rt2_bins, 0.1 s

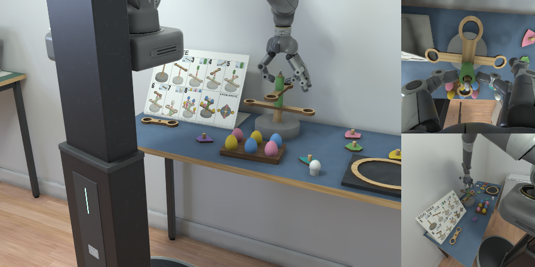R 633 -117 200, 1 -1 -100, 25 -97 1, 37, tips 0 -33 157, 30 97 175, 0 27 160, -30 100 174. Base. Camera -738 -926 668, 69 61 -39, 66 -75 -1

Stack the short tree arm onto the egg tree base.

0 128 128 128 128 128 128 180 128 128 128 128 130 126 128 128 128 128 130 126 128 128 128
